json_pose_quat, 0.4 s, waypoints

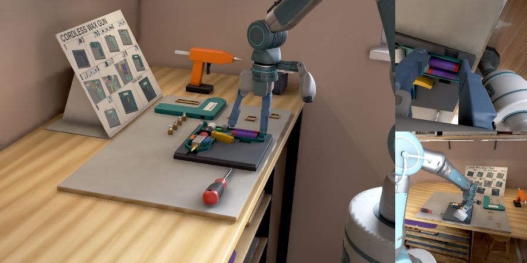R 414 -263 51, -1 0 -100, -100 4 1, 66. Base. Camera 201 1349 628, 22 -91 -35, -97 -25 5
{"arm": {"position": [0.414, -0.263, 0.051], "rotation": [0.005, 0.694, -0.720, -0.005], "gripper": 0.066}, "base": [0.000, 0.000, 0.000]}

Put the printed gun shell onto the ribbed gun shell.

{"arm": {"position": [0.414, -0.263, 0.070], "rotation": [0.006, 0.689, -0.724, -0.003]}}
